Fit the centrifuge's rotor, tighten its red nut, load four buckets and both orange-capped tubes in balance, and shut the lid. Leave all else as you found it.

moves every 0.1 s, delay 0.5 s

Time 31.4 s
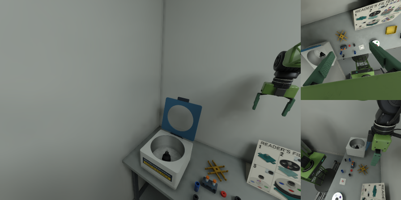C524 R654578385500600500581500442104e596489288 E536524

hold
E490504
E467515
E433531
E401546
E379556
E372559
E382555
E407543
E443527
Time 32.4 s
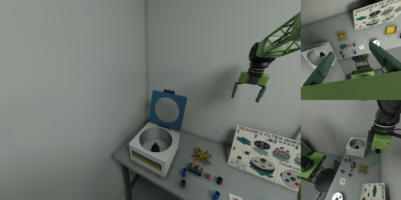C528 R626576408500600500590500456104e585488303 E526528

hold
hold
hold
hold
hold
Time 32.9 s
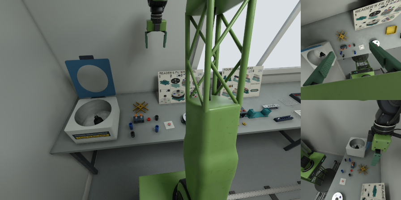C545 R500570449500600500599500515104e527482340 E491544

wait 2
B500497506
B500490517
B500483529
B499476540
B499470550
B498465559
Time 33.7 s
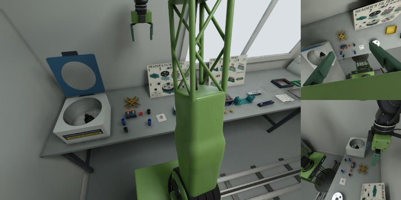C546 R487569449500600500598500521104e520481341 E488546

B495460566
B492457572
B490454576
B487453577
B484454578
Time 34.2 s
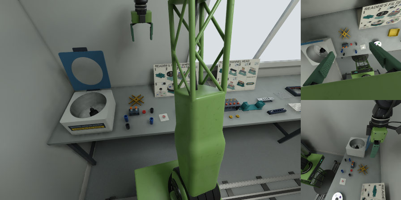C546 R487569449500600500598500521104e520481342 E488546

B482457576
B481460573
B480464567
B480469560
B482475552
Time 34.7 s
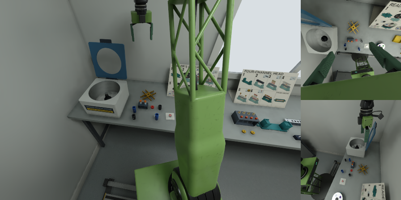C546 R487570449500600500598500521104e520481341 E488546

B485481542
B489486531
B493491520
hold
hold
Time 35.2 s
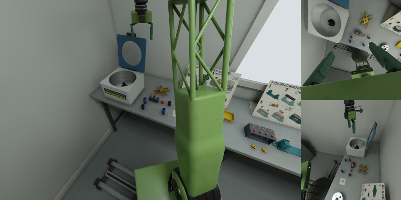C546 R487569449500600500598500521104e520481342 E488546

hold
hold
hold
hold
R506513503
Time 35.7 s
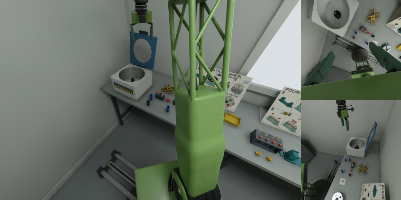C546 R487569449500600500598500521104e520481341 E488546

R513526506500500500494
R520539510
R523546511500500500493
R525550512
R525550512500500500496
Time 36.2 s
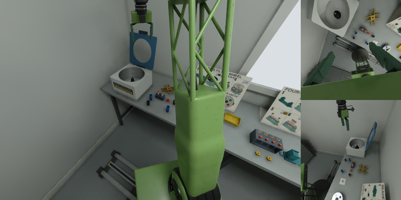C546 R487570449500600500598500521104e520481341 E488546

R525549511
R525549512500500500496
R525549512
R525550512501500500496
R525549511
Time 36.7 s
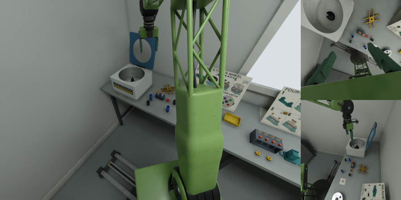C546 R499593455500600500598500521093e523485350 E488546

R525549511500500499497
R525549512
R525550512500501500496
R526550512
R525550512501500500496
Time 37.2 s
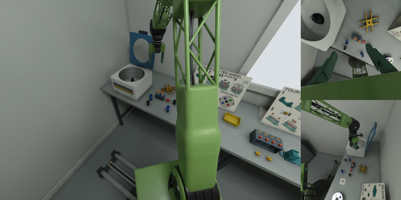C546 R512620461500600500598500521083e527493364 E488546

R524550512
R524549511500500500496
R525549511
R525550511500500500497
R525549511
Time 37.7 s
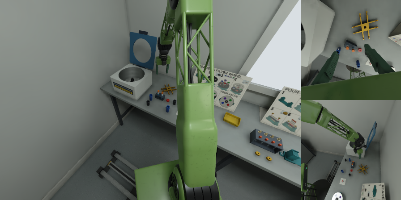C546 R526647468500600500598500520074e532505381 E488546

R524547511
R520539510
R514528507
R507515503
R503504501501500499497
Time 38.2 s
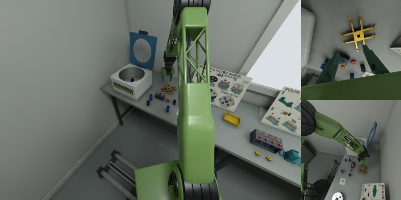C546 R539674474500600499598501521065e540521398 E488546

R500500500
hold
hold
hold
R500512500500501501496
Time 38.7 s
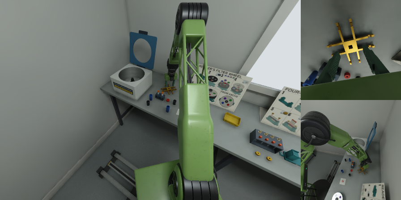C546 R547690477500600500598500521065e545534408 E488546

R500524500
R500529501
R500522500
R500513500
hold
hold
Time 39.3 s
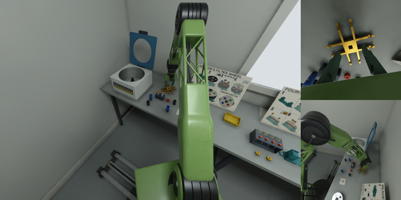C546 R547691478500600500598500520059e545535409 E488546

R500500500500500500474
hold
hold
hold
hold
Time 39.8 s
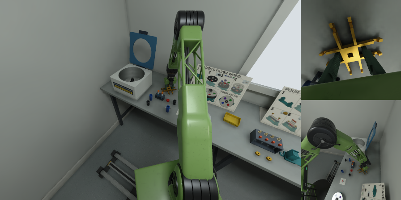C546 R547701478500600500598500520058e546541414 E488546

hold
hold
hold
R499486499
R497472499500501500500
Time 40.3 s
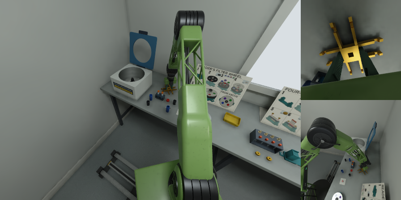C546 R547701478499600500598500520043e546541414 E488546

R490458496500505500500
R482453493500509500500
R476449491500510500500
R472450492500510500500
R468455494499511500500
R464457496499512500500
R460460499500512500500
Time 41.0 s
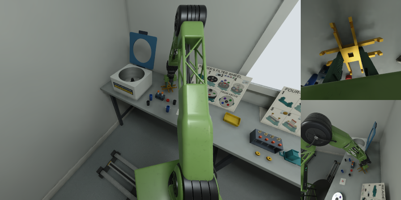C546 R545691477499600500599501517043e544534408 E488546

R456464501500511500500
R452471504500511501500
R450477506500511501500
R448483509500511500500
R447488512500511500500
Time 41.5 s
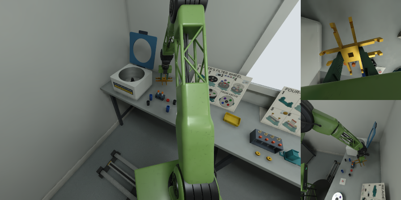C546 R529665473500600500600500496043e534517394 E488546

R446494514500511501500
R446498516500510501500
R446501517501509500500
R447505518501509500500
R449509519500509501500
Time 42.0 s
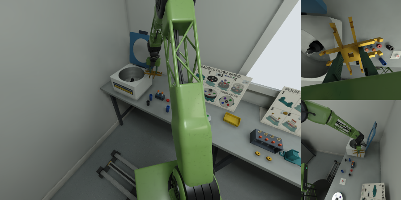C546 R503650475500600500597500475043e520513388 E488546

R451510520500508501500
R460509517501506500500
R471507511501504500500
R485503506
R495500503500501501500
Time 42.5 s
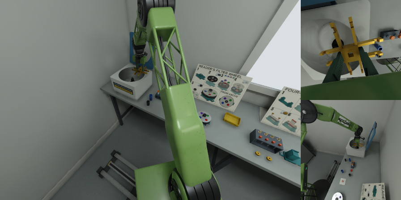C546 R474650484500600501590500457043e503521392 E488546

R500499500
hold
R500502499
R500511495
R501522491
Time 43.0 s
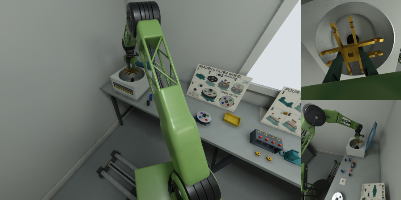C546 R455654491500600501586501448043e492532398 E488546

R501527490
R500525491
R500520494
R500515497
R500512500
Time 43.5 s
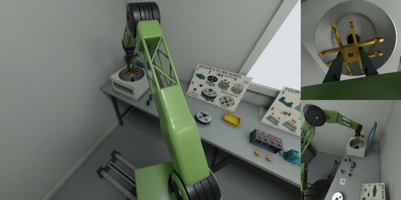C546 R455656491499600501585501448043e492533398 E488546

R500512500
R501512500
R501511500500501499500
R501507500
hold
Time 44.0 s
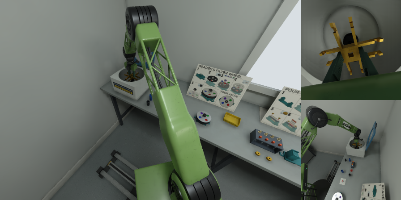C546 R455668487499600501585501448043e490536400 E488546

hold
R501501500500500500511
hold
hold
hold
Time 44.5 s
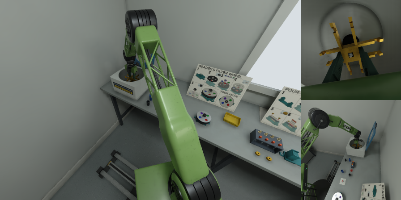C546 R455674487500600501585501448043e489539402 E488546

R500493499500499500500
R502481499500498500500
R510470494500491500500
R522465487500480500500
R533465481500472500500
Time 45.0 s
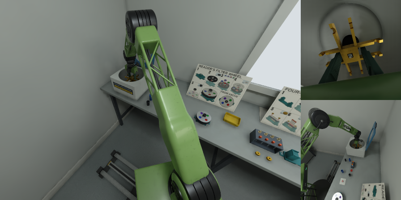C546 R455674487500600501585501448054e489539402 E488546

R539470477499468500500
R543479475499467500497
R546488473500467499500
R547496472500467499500
R547504472499468500500
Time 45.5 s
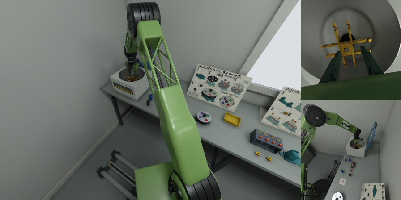C546 R460663484499600501592501461054e494531397 E488546

R547511473499471500500
R545516474500472499500
R543520475500473499500
R543524475500475499500
R542527476500476500500
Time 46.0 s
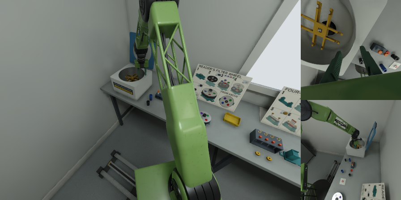C546 R483654471499600501598500521051e508514387 E488546

R540529477499477500500
R540531477499477499500
R539533478500478499500
R538533478500479500497
R537534479500480500500
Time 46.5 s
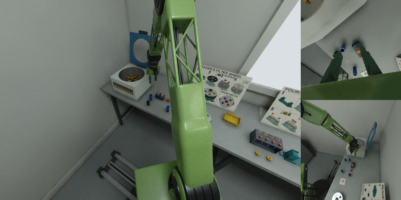C546 R508663457500600500574500567051e521510385 E488546

R532530482500482499500
R525523486500486499500
R516515491500492500500
R506507496500497500500
hold
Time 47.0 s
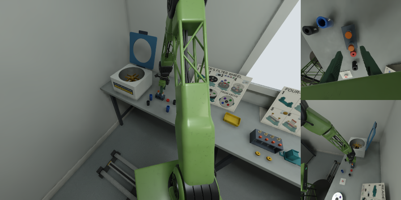C546 R529680444499600500540500591049e533514391 E488546

hold
R501500500
hold
R500502500500500500496
R500512501
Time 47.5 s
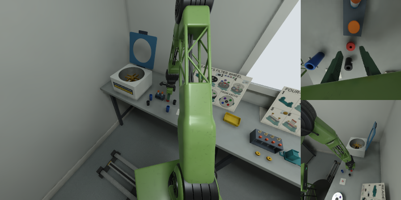C546 R541691438500600500520500598048e541520396 E488546

R499522501
R499526500
R500522500
R500513500
R500505500
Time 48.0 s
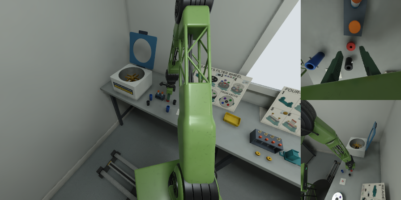C546 R541691438500600500520500598045e541520397 E488546

hold
R500500500500500500475
R500500500
hold
hold
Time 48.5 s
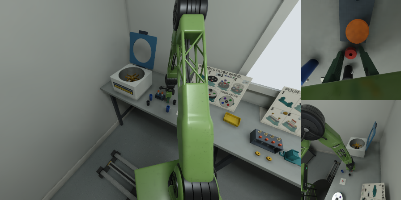C546 R540702438500600500520500598044e541528404 E488546

hold
hold
hold
hold
R500486501500499500500
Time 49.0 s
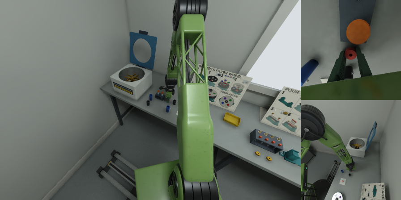C546 R540702438500600500520500598029e541528404 E488546

R498472502500495500500
R493459506500485500500
R487455512500475500500
R479453517500469500500
R472455519500468500500
R467462521500469500500
R463466522500470500500
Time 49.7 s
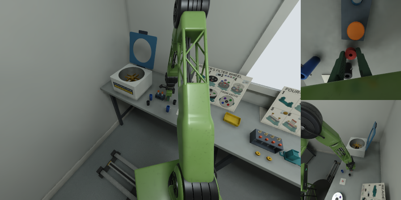C546 R540696438500600500517500599028e541523400 E488546

R460470524500471500500
R458474524500472500500
R456478525500474500500
R454481525500474501500
R453486526500475501500
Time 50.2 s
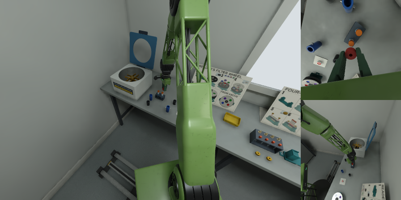C546 R528672447500600500464500593028e533510387 E488546

R452489526500475500500
R451491526500476500500
R451493527500477500500
R452496527501477501500
R451499527501477501500
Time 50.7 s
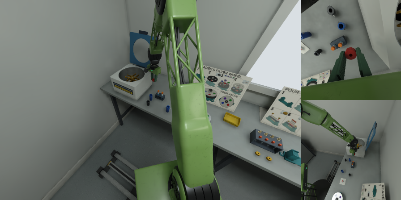C546 R505658460500600500422500563028e520509384 E488546

R452500526500478500500
R453503526500479500500
R462504521501482501500
R473502515501487501500
R486500508
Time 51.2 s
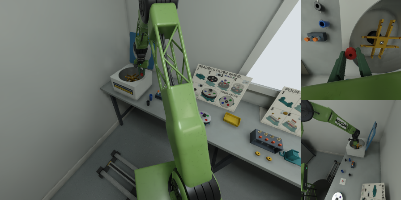C546 R479654474501600499403501522028e505517389 E488546

R495501503500498500500
hold
hold
R500511499
R500522500
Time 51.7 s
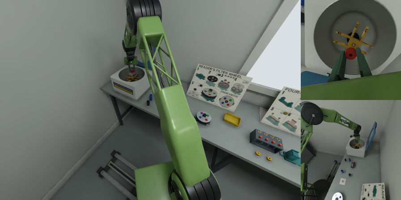C546 R457655486500600500401500487028e492529395 E488546

R500527501
R500523500
R500519499
R500517500
R501509500
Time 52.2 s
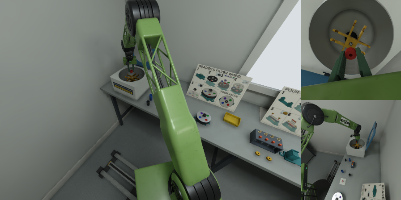C546 R455656487500600500401500485028e491531397 E488546

hold
hold
R500502499500517500500
R500502499500534500500
R501502499500541500500
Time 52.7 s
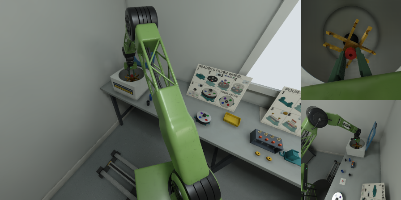C546 R455668487500600500401500485029e490537400 E488546

R501502500500542500500
R501502500500542500500
R501502499500541500500
R500502499500541500500
R500502499500542500500
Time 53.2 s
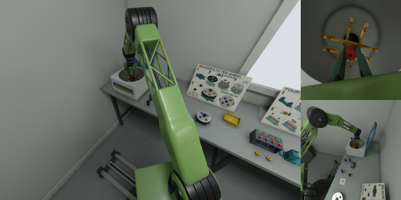C546 R455669487500600500400500510028e490537401 E488546

R501502500500542500500
R501502500500542500500
R501502500500542500500
R500502499500542500500
R500502499500542500500
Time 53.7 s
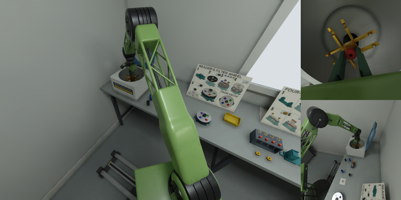C546 R455669487500600500435500576028e490537401 E488546

R500502500500541500500
R501502500500541500500
R501502500500542500500
R501502500500542500500
R500502500500542500500
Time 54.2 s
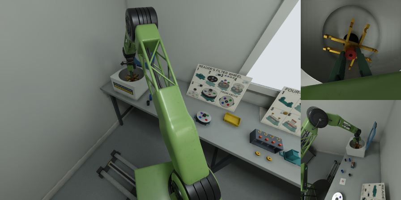C546 R455669487500600500506500600028e490537401 E488546

R500502500500542500500
R500502500500542500500
R501502500500542500500
R501502500500541500500
R501502500500541500500
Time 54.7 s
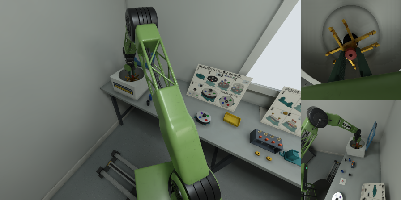C546 R455669487500600500574500568028e490537401 E488546

R500502500500542500500
R500502500500542500500
R501502500500542500500
R501502500500542500500
R501502500500542500500
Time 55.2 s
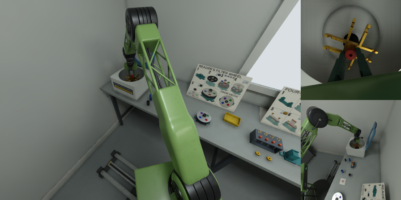C546 R455669487500600500600500497028e490537401 E488546

R501502500500541500500
R501502500500541500500
R501501500500542500500
R501501500500542500500
R501501500500542500500
